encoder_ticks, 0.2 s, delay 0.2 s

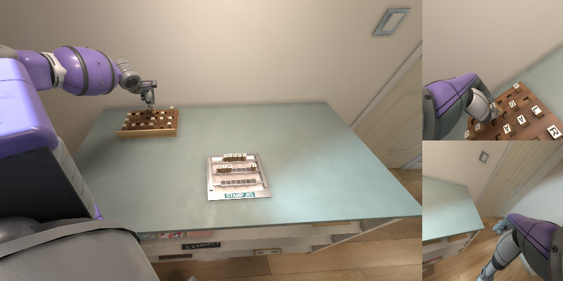R joints 18 121 17 131 86 -52 60, 441 -261 317, 0 0 -100, 100 0 0, 96, tips 15 -12 123, 21 106 124, 4 106 125, -13 107 122. L joints 104 97 -104 82 63 -37 55, 378 677 89, 0 0 -100, -65 -76 0, 2, tips 15 -35 124, 16 -59 125, 7 -44 69, -10 -40 61. Torso joints 425. Base. Head 46 47. Camera 144 57 526, 47 49 -74, 72 -69 0
2258,3423,2242,3543,3025,1455,2725,96,15,-12,123,21,106,124,4,106,125,-13,107,122,3235,3150,869,2979,2761,1626,2668,2,15,-35,124,16,-59,125,7,-44,69,-10,-40,61,425,0,0,2048,2572,2588

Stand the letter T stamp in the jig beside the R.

2258,3423,2242,3543,3025,1455,2725,96,15,-12,123,21,106,124,4,106,125,-13,107,122,3311,3215,859,3082,2877,1644,2374,0,16,-43,121,18,-52,122,7,-44,66,-10,-41,58,425,0,0,2048,2571,2588
